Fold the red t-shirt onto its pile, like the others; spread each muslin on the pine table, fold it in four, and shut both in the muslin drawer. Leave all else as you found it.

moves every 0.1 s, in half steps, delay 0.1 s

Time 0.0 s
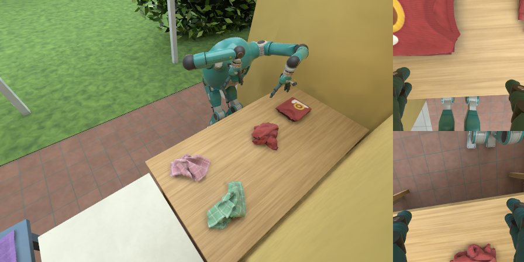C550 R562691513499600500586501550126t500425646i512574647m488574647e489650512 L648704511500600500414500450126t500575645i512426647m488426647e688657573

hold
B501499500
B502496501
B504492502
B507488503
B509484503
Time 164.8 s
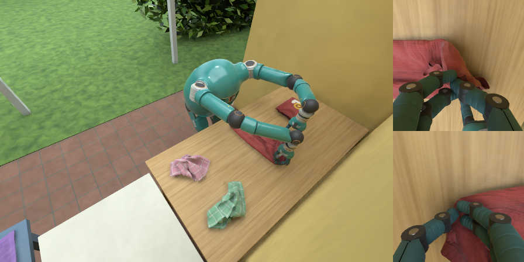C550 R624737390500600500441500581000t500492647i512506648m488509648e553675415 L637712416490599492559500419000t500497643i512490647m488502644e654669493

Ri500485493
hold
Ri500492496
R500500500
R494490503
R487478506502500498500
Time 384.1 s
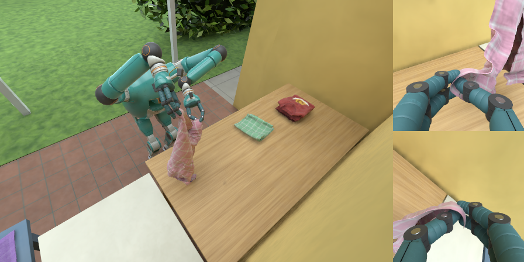C550 R482615364541553426466433434000t500494646i512505648m488507648e402632409 L506672411535536414407523472000t500503645i512495648m488497647e533636514

R501518490498484502500 L561466504512514486500
R503518490498484502500 L559464502510514486500
R501518490500486502500 L559462500510512486500e517508536
R501516492500486502500 L559462500512512488500e514510528
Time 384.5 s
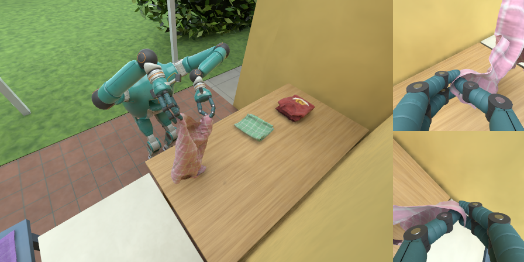C550 R483619362548554430476432431000t500494646i512504648m488508648e398635405 L519664412530541414407534484000t500503645i512496648m488497647e539637525

R503518492498484502500 L558462498512514488500
R503518492498484502500 L554460498512514486500
R503516492499484504500 L552460499512514484500
R503518492499484504500 L550460497512514482500
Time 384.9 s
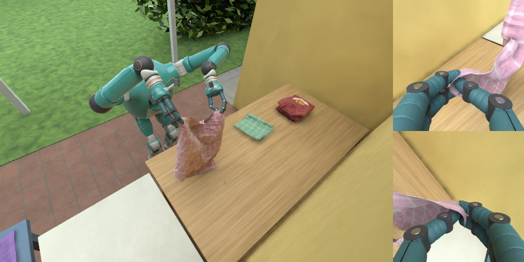C550 R484623361555554436485431429000t500494646i512504648m488508648e394638403 L531656412525546415410543496000t500503645i512496648m488497647e541638531

R503518492498484502500 L550458497511514478500
R503518492498486502500 L548458495511514476500
R503516494499484504500 L546458494513514476500
R503518492497484505500 L546456494513514478500
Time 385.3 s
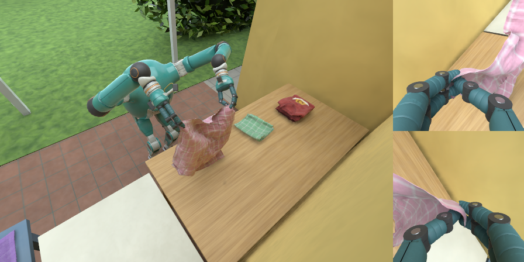C550 R485627359560555442495430429000t500494646i512504648m488508648e392642400 L542647411524550417417555510000t500503645i512496647m488497647e540638531

R503518492496484503500 L545454492513514478500
R503518492498484502500 L547452489511514476500
R505516493499484504500 L543450488511516476500
R505514493497486505500 L541454488511514478500
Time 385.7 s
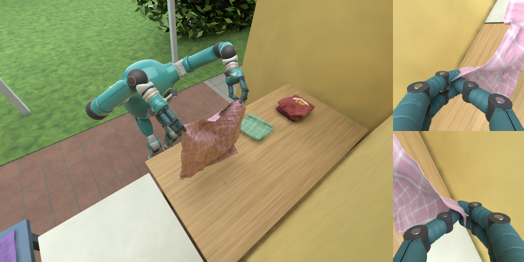C550 R485631357566555448505429430000t500494646i512504648m488508648e390645399 L552637410523554419429566524000t500503645i512496647m488497647e538636526

R503510495498492502500 L525472492506508485500
L510490497
L502498502500500498500
hold
